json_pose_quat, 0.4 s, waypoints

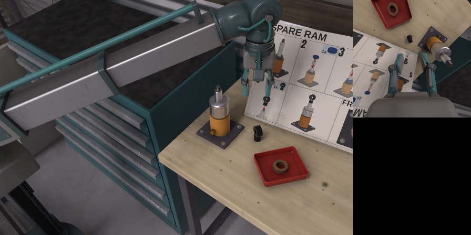R 631 695 1077, 0 0 -100, -84 -55 0, 42. Base. Camera 960 117 1646, -54 47 -70, 74 66 -13
{"arm": {"position": [0.631, 0.695, 1.077], "rotation": [0.001, 0.879, -0.476, -0.001], "gripper": 0.042}, "base": [0.000, 0.000, 0.000]}

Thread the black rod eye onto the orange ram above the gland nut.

{"arm": {"position": [0.640, 0.698, 0.969], "rotation": [0.002, 0.945, -0.326, -0.001]}}
